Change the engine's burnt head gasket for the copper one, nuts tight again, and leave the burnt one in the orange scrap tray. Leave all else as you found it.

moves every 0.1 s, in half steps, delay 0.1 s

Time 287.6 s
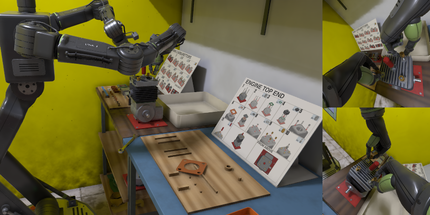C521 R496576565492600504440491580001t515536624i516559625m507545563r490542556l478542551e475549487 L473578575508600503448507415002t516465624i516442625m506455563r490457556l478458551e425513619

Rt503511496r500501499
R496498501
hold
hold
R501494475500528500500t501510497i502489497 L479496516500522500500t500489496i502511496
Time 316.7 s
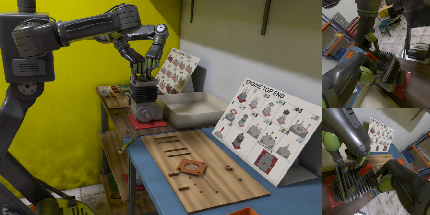C521 R479583558508600502587494452002t515534625i516559626m506543574r490540566l479539559e471516499 L491585581492600495528507596003t515466624i515439625m506457574r491460566l479461560e431542614

R498498499498470499500t501509497i501489497m500500498r500501498l500500498 L495498502501470498500t500496499i501507499m500500499l500500499
R499498497500448500500t502513496i503484495m500500497r500500497l501500497 L496498501500444500500t501491497i502512497m500500497r499500497l500500497
R499498497502424501500t501513496m500500497r500500497 L496500501500420500500t501489496i502514495e441520587
R499498497500412500500m500500497r500500497l501501497 L496498501498408499500m500500497r500500497l501500497
R499498497500408500500m500500497r500500497 L496498501498404499500t501489496i502513495m500500497r500500497l501499497
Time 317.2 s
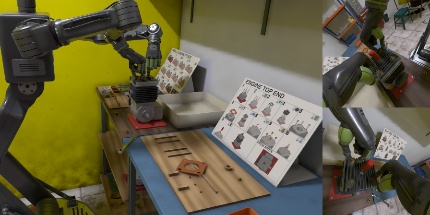C521 R479583558506600505600494497001t515535624i517558626m506544571r490540563l479539557e473514484 L490585582496600494480505598000t515464624i516441625m506457572r490460563l479461557e419547633

R498498499501412498500m500500497r500500497l500500498 L496498501498408499500i502513496m500500497
R498498499503420499500m500500497r500500497l500500498 L494498500499416497500t502489497m500500497r500500497l500500498
R498500499503424499500 L494498500499420497500m500500497r500499497l500500498
R497500497506424496500m500500497r500501498l500501498e489512430 L494500498498422499500e485502512
R497500497508426495500 L494500498500424500500m500500497r500499498l500499498e500534494
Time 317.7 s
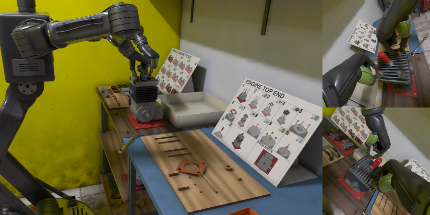C521 R479583558502599510572491569000t515536624i517558626m506544567r490540559l479540553e472517461 L490584582503600493415507553000t515464624i516441626m506456567r490460559l479460554e408545644

R496500499508434496500t502512496m500500497r500501498l500501498 L496498499500432500500e511550481
R496500499505446498500 L496498499500444500500m500500497r500499498
R496500499504454499500 L496498499500452500500
R496500499504458499500t503511496m500501499r499502499l500501500 L496500499500454500500t502488496m500499498r499499499l500499499
R498498499504458499500e507550486 L496500499500454500500
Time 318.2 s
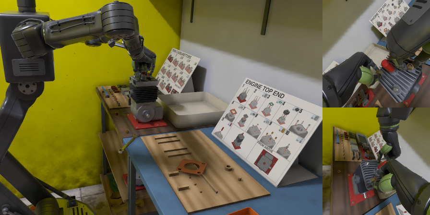C521 R479582558498599516525484596000t514536624i517559626m506544564r490541556l478541551e470516455 L490584581507600495400507500001t515464624i516442626m507456564r490458557l479460552e411552639

R498498499504454499500 L497498497500452500500
R498498499502454501500 L497498497500454500500r500499499
R496498499500470500500 L496498499500472500500
R494498500500488500500 L496498499500490500500
hold
